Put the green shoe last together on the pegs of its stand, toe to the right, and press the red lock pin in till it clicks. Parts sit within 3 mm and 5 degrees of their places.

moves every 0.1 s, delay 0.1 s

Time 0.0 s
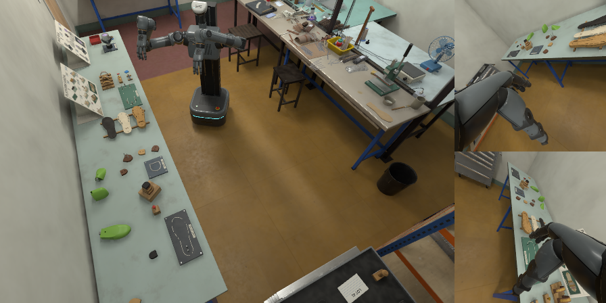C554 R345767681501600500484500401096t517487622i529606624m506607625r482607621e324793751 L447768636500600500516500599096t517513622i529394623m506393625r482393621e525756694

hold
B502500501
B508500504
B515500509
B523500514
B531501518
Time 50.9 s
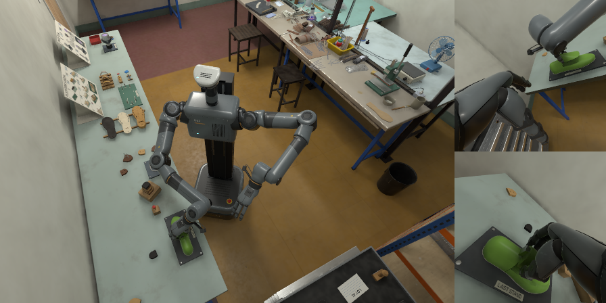C554 R440816349499600504408500461041t517517624i526574625m506575625r486543556e411770431 L517786375490598486557518580096t517513622i529394623m506393625r482393621e599721458

R500502500
R500505500
R500509500
R500512500501499499500
R500513500
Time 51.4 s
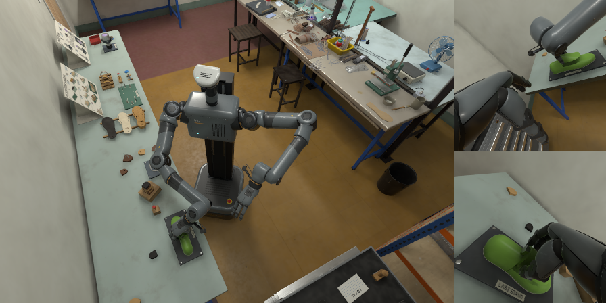C554 R440818349499600504408500461041t517516624i526574625m506575625r486543556e411771431 L517786375490598486557518580096t517513622i529394623m506393625r482393621e599721458

R500512500500500500500
R500510500
R500506500
R500503500
Rt501519496m500492498
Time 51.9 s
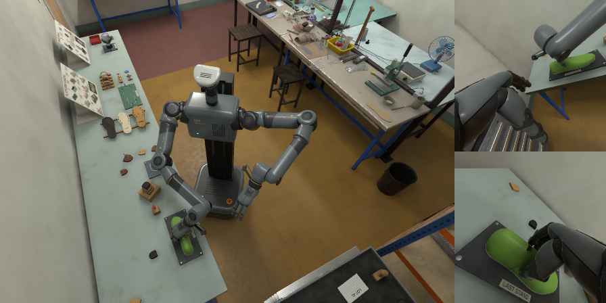C554 R440824349499600505408501460041t517516624i526574625m506575625r486543556e412773432 L517786375490598486557518580096t517513622i529394623m506393625r482393621e599721458

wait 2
Rt501509499i500496499m500496499
R500500501t501500500i500499500m500499500
Rt500499500i500501500m500501500
R499500500t500499500i500502500m500502500
Rt500499500i500502500m500502500
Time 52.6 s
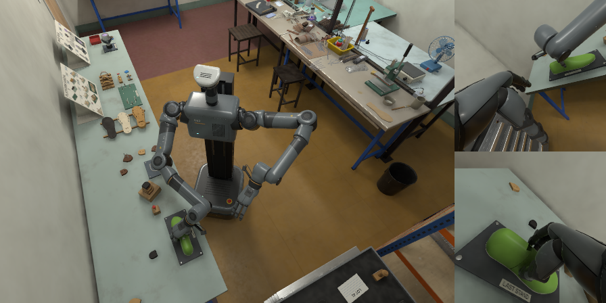C554 R440824349499600505408501460045t517514624i526575625m506576625r486543556e412773432 L517786375490598486557518580096t517513622i529394623m506393625r482393621e599721458

Rt500498500i500503500m500503500
Rt500492500i501508500m500508500r500498504
Rt500491500i501511500m500510500r500497506
Rt500494500r500498508
hold
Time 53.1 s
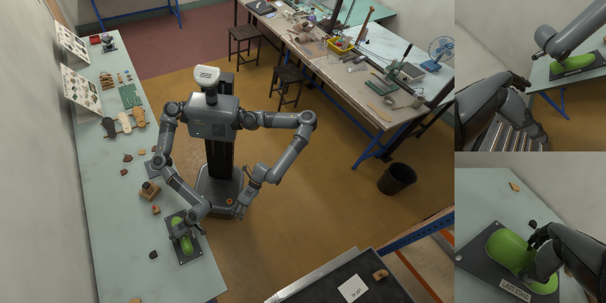C554 R440824349499600505408501460062t517507624i527585625m506586625r487540561e412773432 L517786375490598486557518580096t517513622i529394623m506393625r482393621e599721458

Ri500501500r500500504
R500495500e497495498
R500488500r500500502
R500477500
R500467500
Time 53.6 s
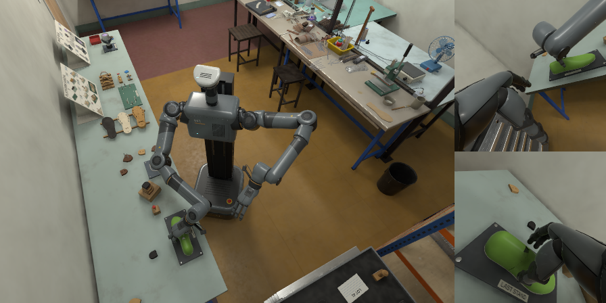C554 R440820349499600505408501460066t517506624i527587625m506588625r487540566e411771431 L517786375490598486557518580096t517513622i529394623m506393625r482393621e599721458

R496461504500502500500
R488460512500507500500
R479469520499511500500e471479500
R471484528499515500500e456461502
R464495534500519500500e454457507
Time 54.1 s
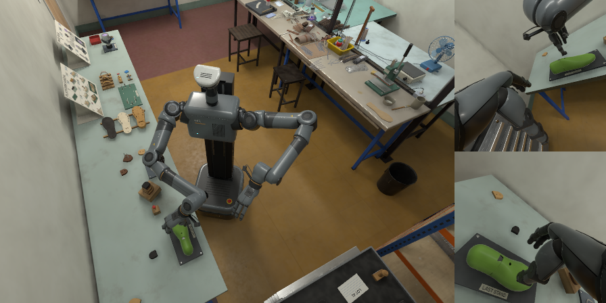C554 R434802355499600503404500471066t517506624i527587625m506588625r487540567e403764431 L517786375490598486557518580096t517513622i529394623m506393625r482393621e600721458

R462499537501520499500e459464512
R463500537500520499500e463469516
R464501536500520500500e468475518
R464502536501519500500e471481520
R464504536501519500500e473482522 Le500501500
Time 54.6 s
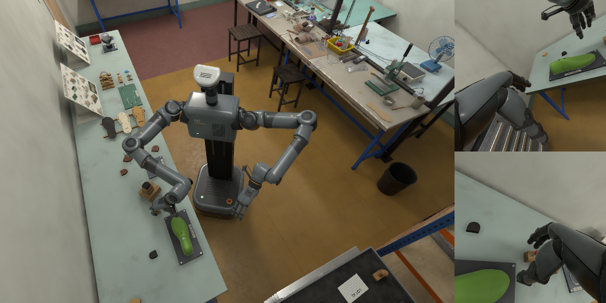C554 R414801375501600501400501507066t517506624i527587625m506588625r487540567e381746438 L517786375490598486557518580096t517513622i529394623m506393625r482393621e599721458

R466508534500518501500e477479521 Le500500500
R470512530500516501500e484479517
R477513524500513500500e488483514
R484510516501509500500e494487508
R490506509501506500500e498489504
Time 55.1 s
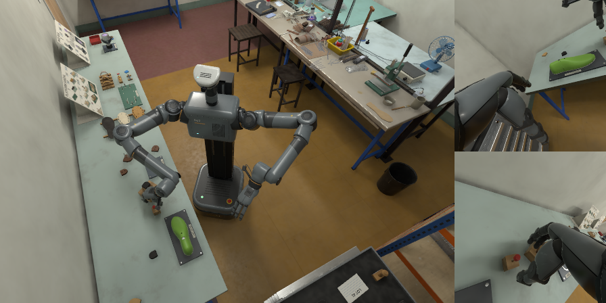C554 R399806391500600500406501535066t517506624i527587625m506588625r487540567e369736449 L517786375490598486557518580096t517513622i529394623m506393625r482393621e599721458

Re499494502
hold
R500500500
hold
R500504498t500505500i499494500m500494500
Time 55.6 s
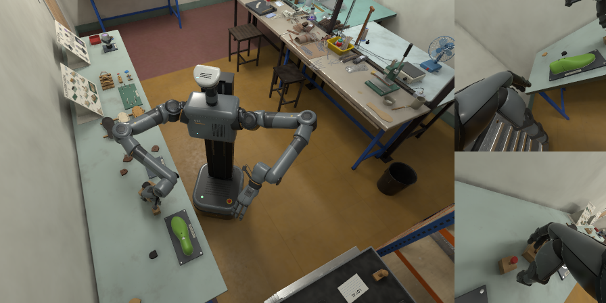C554 R397807392500600500408500539066t517506624i527587625m506588625r487540567e368733450 L517786375490598486557518580096t517513622i529394623m506393625r482393621e599722458

R500511494t500511500i499489500m500489500
R500519492t500511500i499488500m500488500
R499525492t500511500i499489500m500488500
R499524495t500509500i500495500m500494500
R500517498t500502500i500496500m500496500
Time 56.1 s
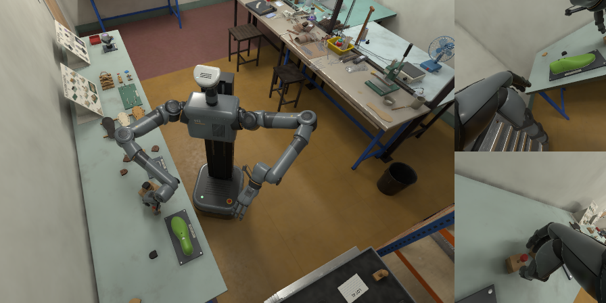C554 R397816389500600501408500539038t517518624i526573625m506573625r487540567e370737447 L517786375490598486557518580096t517513622i529394623m506393625r482393621e600722458

R500509500t500503500
Rt500501499m500497499
Rt500508498i500496499m500496498r500500498
Rt500501500i500499500m500501500r500499500
Ri500501500r500500501
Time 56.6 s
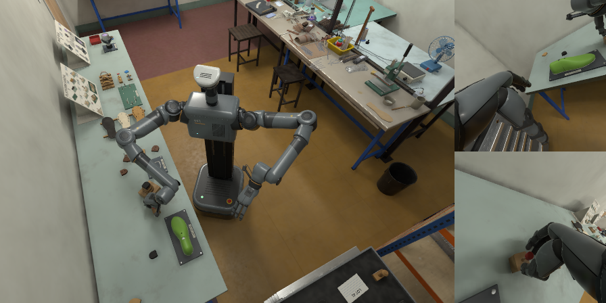C554 R397820389500600500408500539027t517525623i526569624m506568624r487540566e371740446 L517786375490598486557518580096t517513622i529394623m506393625r482393621e599722458

Rt500501501i500497501m500497501r500500501
Rt500504500
Rt500505500i500495500m500495500
Rt500505500i499493500m500495500
Ri499493500m500495500
Rt500504500i499494500m500495500
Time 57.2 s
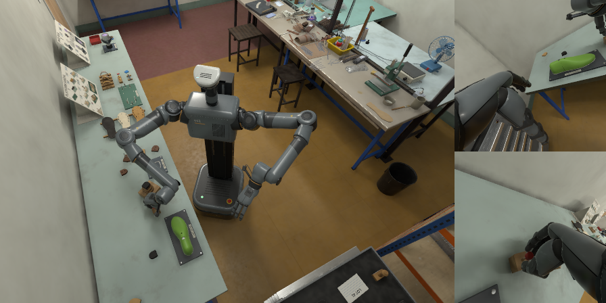C554 R397820389500600500408500539020t517528624i525564625m506565625r487540567e371740446 L517786375490598486557518580096t517513622i529394623m506393625r482393621e599722458

Rt500504500i499493499m500495500
Rt500504500i499493500m500495500
Rt500506498i500496498m500497498
Rt502520493i499490496m500491495r500500497
Rt504532485i499484492m500486492
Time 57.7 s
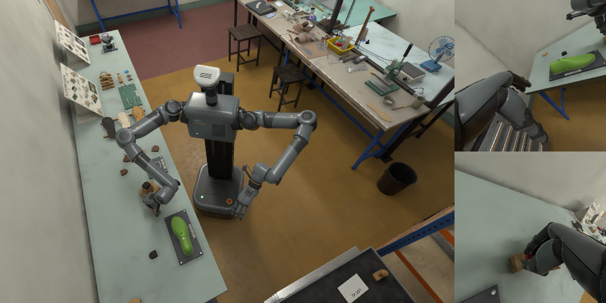C554 R397820389500600500408500539011t517531624i524557626m506559625r487540567e371740446 L517786375490598486557518580096t517513622i529394623m506393625r482393621e599722458

Rt505535483i499482491m500484491r500500497
Ri498481492m500482491r500500497
Rt504533484r500500497
Rr500500497
Rr500500497
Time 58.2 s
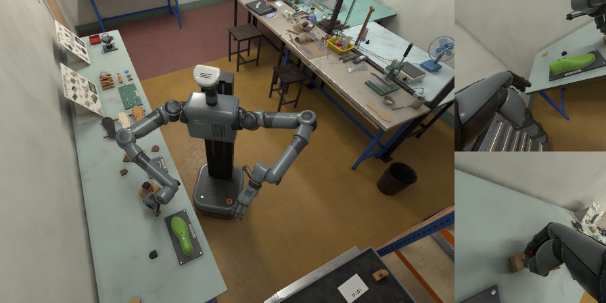C554 R397820389500600500408500539007t517535623i524556625m506559624r487540562e371740446 L517786375490598486557518580096t517513622i529394623m506393625r482393621e599722458

hold
R501496500r500501497
R501489500
R500478500
R500466500r500501499
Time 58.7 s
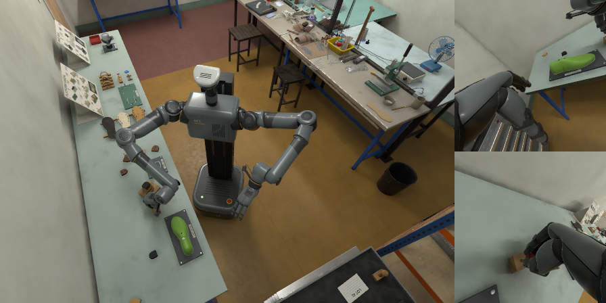C554 R397818389500600500408500539007t516535623i524556625m506559625r487541558e371739446 L517786375490598486557518580096t517513622i529394623m506393625r482393621e599722458

R501459500e499473504
R501454498500499501500e504461502
R508456492500498501500e512458497
R518462484500496500500e522461490
R526474477501493500500e531467483
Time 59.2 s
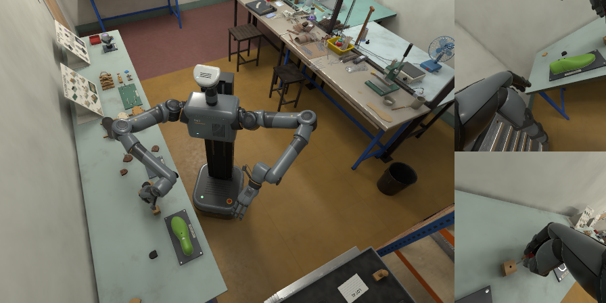C554 R399796387500600499407500537006t516535623i524556625m506559625r487542557e372723447 L517786375490598486557518580096t517513622i529394623m506393625r482393621e600721458

R532486471501491500500e536479477
R536495468500491500500e535495475
R537499468500491500500e534505476
R536500468500490500500e534508478
R536500468499490500500
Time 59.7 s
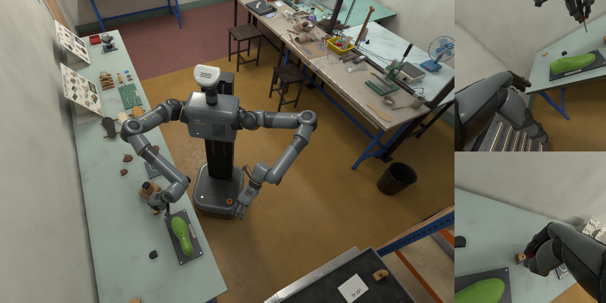C554 R417789372500600501402500522006t516535623i524555625m506559625r487542557e391714436 L517786375490598486557518580096t517513622i529394623m506393625r482393621e600721458

R537501468499490500500t506532485m500481490r500501500
R537503468499490500500
R532509472499491500500
R523518480499494500500
R513522488499496500500
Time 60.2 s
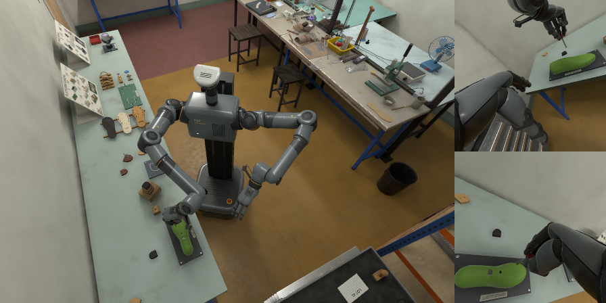C554 R436790355500600501400500504006t517534623i524556625m506559625r486543557e411722426 L517786375490598486557518580096t517513622i529394623m506393625r482393621e600721458

R505520496
R500514500
R499506500
hold
hold
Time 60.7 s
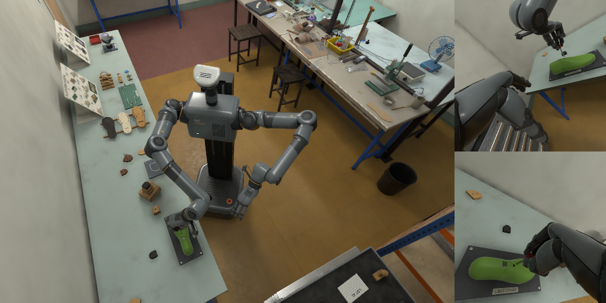C554 R440799351500600500400500501006t517534623i524556625m506559625r486543557e416728424 L517786375490598486557518580096t517513622i529394623m506393625r482393621e599721458

R502501501
R504502501e506498499
R505501501e505498500
R504500501
R502502501500500501500
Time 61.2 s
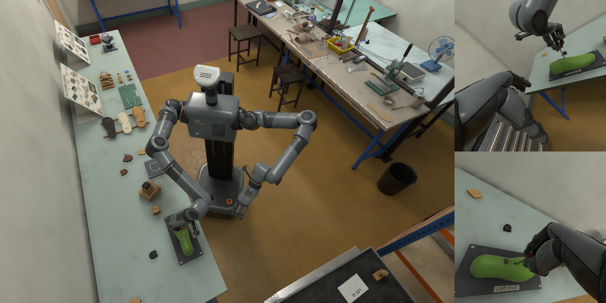C554 R441799352500600500400500501006t517534623i524556625m506559625r486543557e417728424 L517786375490598486557518580096t517513622i529394623m506393625r482393621e599721458

R500503500
R500504500
R500504500
R500506500
R499507500
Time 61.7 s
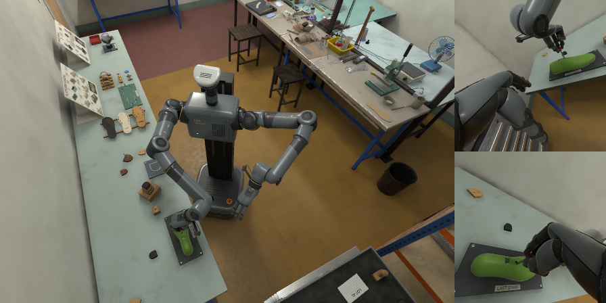C554 R442801352499600500400499501006t517534623i524556625m506559625r486543557e418729424 L517786375490598486557518580096t517513622i529394623m506393625r482393621e599721458

R500509501
R500512501
R500512500
Rt504533484m500483491
hold
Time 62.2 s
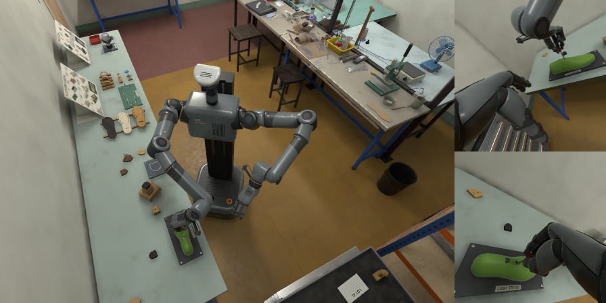C554 R442801352499600499400499501006t517534623i524555625m506559624r486543557e418730424 L517786375490598485557518580096t517513622i529394623m506393625r482393621e600721458

R499512500
hold
R499512500501500498500
R499512500500500497500
R499515500
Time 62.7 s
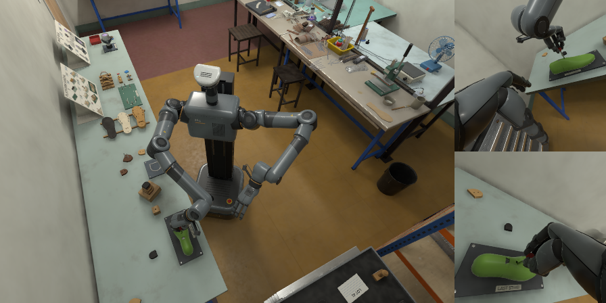C554 R441802352500600499400500501006t516535623i524555625m506559624r486543557e418730424 L517786375490598485557518580096t517513622i529394623m506393625r482393621e600721458

R500518500
R500522501
R500525501
R500527500
R500516497t505525487i499485493m500490496
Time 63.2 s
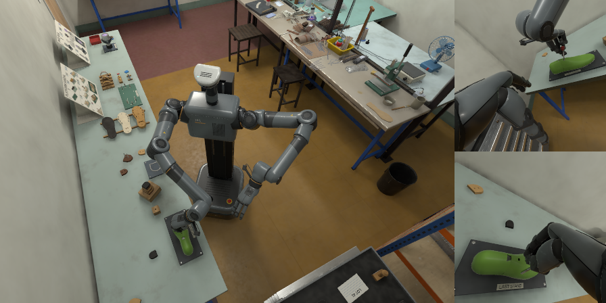C554 R441808352501600500400501501000t516544620i524551623m506549620r486543557e417732424 L517786375490598486557518580096t517513622i529394623m506393625r482393621e599721458

R501507500
R501505503t501493504i500502502m500506505r500497510
R500504502t500497503i500500501m500502504
Rm500502503
Rt501505499i500495499m500499500
